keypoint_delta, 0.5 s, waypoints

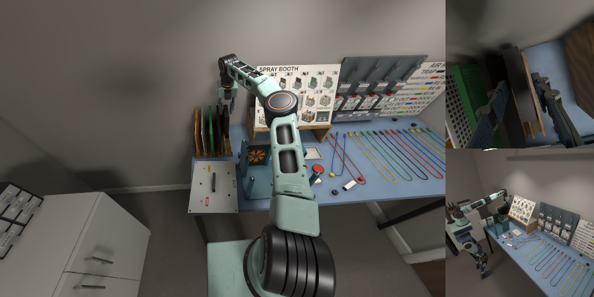R 19 548 771, -1 98 21, 100 0 7, 43. Base. Head -5 49. Camera 728, 0 75 66, 100 0 0

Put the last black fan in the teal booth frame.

R500504500540500503461500497 B500500500 E501499
